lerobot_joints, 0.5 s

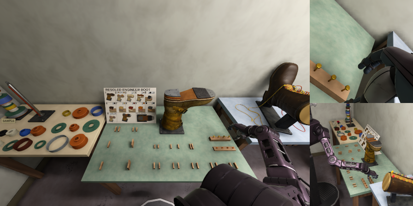R joints -33 45 58 66 72 -52 -34, 200 -675 90, 6 -4 -100, 86 -50 7, 59, tips 13 4 105, 20 76 106, 5 76 106, -9 34 56, -18 32 50. Torso joints 632. Base. Camera 122 -46 683, 66 -38 -65, -50 -87 0
{"j1.pos": -32.6, "j2.pos": 45.5, "j3.pos": 58.4, "j4.pos": 66.1, "j5.pos": 72.2, "j6.pos": -52.2, "j7.pos": -34.1, "grip.pos": 73, "thumb_x.pos": 12.9, "thumb_y.pos": 4.5, "thumb_z.pos": 104.5, "index_x.pos": 19.7, "index_y.pos": 75.9, "index_z.pos": 105.7, "middle_x.pos": 4.8, "middle_y.pos": 75.5, "middle_z.pos": 105.5, "ring_x.pos": -8.6, "ring_y.pos": 33.6, "ring_z.pos": 55.7, "little_x.pos": -18.1, "little_y.pos": 32.4, "little_z.pos": 50.1, "t1.pos": 632.5, "forward.pos": 0.0, "left.pos": 0.0, "turn_left.pos": 0.0}

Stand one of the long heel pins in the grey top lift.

{"j1.pos": -31.7, "j2.pos": 45.3, "j3.pos": 57.7, "j4.pos": 64.9, "j5.pos": 72.4, "j6.pos": -51.6, "j7.pos": -35.2, "grip.pos": 27, "thumb_x.pos": 12.8, "thumb_y.pos": 23.8, "thumb_z.pos": 104.7, "index_x.pos": 19.7, "index_y.pos": 54.0, "index_z.pos": 105.9, "middle_x.pos": 5.6, "middle_y.pos": 58.5, "middle_z.pos": 105.6, "ring_x.pos": -8.6, "ring_y.pos": 33.5, "ring_z.pos": 55.6, "little_x.pos": -17.9, "little_y.pos": 32.3, "little_z.pos": 49.8, "t1.pos": 632.5, "forward.pos": 0.0, "left.pos": -0.1, "turn_left.pos": 0.0}
